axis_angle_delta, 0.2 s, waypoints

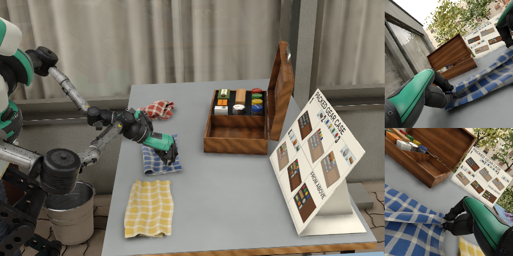R 592 50 863, 19 10 -98, 98 0 19, 0, tips 14 37 126, 23 48 125, 7 48 126, -10 43 56, -22 42 51. L 519 282 849, 67 -9 -74, -74 -10 -66, 0, tips 14 -39 125, 25 -48 125, 6 -48 125, -10 -43 56, -22 -42 51. Base. Camera 621 -1340 1702, 4 89 -46, 100 -6 -3

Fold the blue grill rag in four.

right position: 0.3 0.0 -0.3; rotation: -0.62 0.75 -0.22 0.2; thumb: 0.3 2.0 -0.7; index: -0.2 -0.8 -0.3; middle: -0.1 -0.7 -0.4; ring: 0.0 0.0 0.0; little: 0.0 0.0 0.0
left position: -0.5 0.0 -0.3; gripper: 0.1; thumb: 0.3 -1.7 -0.6; index: -0.3 0.8 -0.3; middle: -0.1 0.7 -0.3; ring: 0.0 0.0 0.0; little: 0.0 0.0 0.0
base: 0.0 0.0 0.0
